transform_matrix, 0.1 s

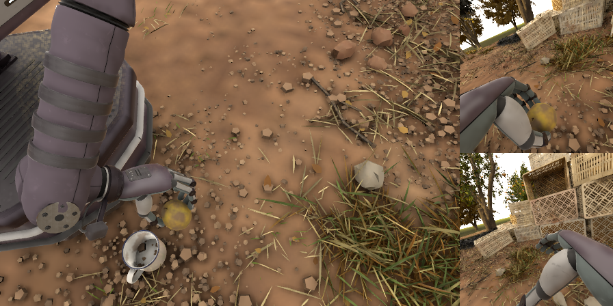R 548 -269 372, 25 79 -56, 96 -12 27, 114, tips 15 -24 137, 21 109 141, 4 109 141, -13 110 136, -28 111 118. L 474 -65 167, 25 -10 -96, -53 -84 -6, 52, tips 14 -8 140, 21 -75 141, 4 -74 140, -12 -69 136, -27 -71 121. Camera 680 -166 717, -24 44 -87, 92 38 -6
right matrix: -0.148 0.956 0.253 0.548 0.601 -0.116 0.790 -0.269 0.785 0.269 -0.558 0.372; gripper: 0.114; thumb: 0.015 -0.024 0.137; index: 0.021 0.109 0.141; middle: 0.004 0.109 0.141; ring: -0.013 0.110 0.136; little: -0.028 0.111 0.118
left matrix: 0.808 -0.532 0.253 0.474 -0.526 -0.845 -0.096 -0.065 0.265 -0.056 -0.963 0.167; gripper: 0.052; thumb: 0.014 -0.008 0.140; index: 0.021 -0.075 0.141; middle: 0.004 -0.074 0.140; ring: -0.012 -0.069 0.136; little: -0.027 -0.071 0.121

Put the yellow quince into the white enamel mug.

right matrix: -0.149 0.956 0.254 0.548 0.602 -0.116 0.790 -0.269 0.784 0.270 -0.558 0.372
left matrix: 0.854 -0.465 0.234 0.433 -0.448 -0.885 -0.125 -0.116 0.265 0.002 -0.964 0.156; gripper: 0.036; thumb: 0.016 -0.022 0.139; index: 0.020 -0.064 0.139; middle: 0.004 -0.070 0.139; little: -0.027 -0.072 0.121
